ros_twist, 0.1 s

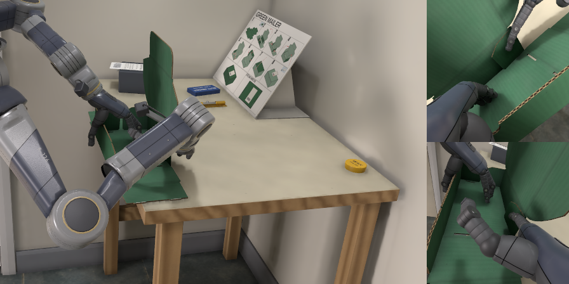R 470 -192 818, -25 20 -95, 62 79 1, 83, tips 106 54 50, 29 146 93, 4 157 97, -18 145 98, -39 123 85. L 452 10 818, -1 0 -100, -95 32 1, 96, tips 16 9 123, 21 -106 124, 4 -106 125, -12 -107 122, -28 -103 103. Base. Camera -85 -1152 1389, 54 74 -40, 83 -56 9

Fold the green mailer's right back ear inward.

right_twist: {linear: {x: 0.000, y: 0.000, z: 0.000}, angular: {x: 0.00, y: 0.00, z: 0.00}}
right_gripper: {position: 0.078}
right_thumb: {thumb_x: 0.000, thumb_y: 0.000, thumb_z: 0.000}
right_index: {index_x: -0.046, index_y: -0.024, index_z: 0.030}
right_middle: {middle_x: -0.002, middle_y: -0.021, middle_z: 0.021}
right_ring: {ring_x: 0.000, ring_y: 0.000, ring_z: 0.000}
right_little: {little_x: 0.000, little_y: 0.000, little_z: 0.000}
left_twist: {linear: {x: 0.000, y: 0.000, z: 0.000}, angular: {x: 0.00, y: 0.00, z: 0.00}}
left_gripper: {position: 0.085}
left_thumb: {thumb_x: 0.000, thumb_y: 0.000, thumb_z: 0.000}
left_index: {index_x: 0.000, index_y: 0.000, index_z: 0.000}
left_middle: {middle_x: 0.000, middle_y: 0.000, middle_z: 0.000}
left_ring: {ring_x: 0.000, ring_y: 0.000, ring_z: 0.000}
left_little: {little_x: 0.000, little_y: 0.000, little_z: 0.000}
cmd_vel: {linear: {x: 0.000, y: 0.000}, angular: {z: 0.00}}
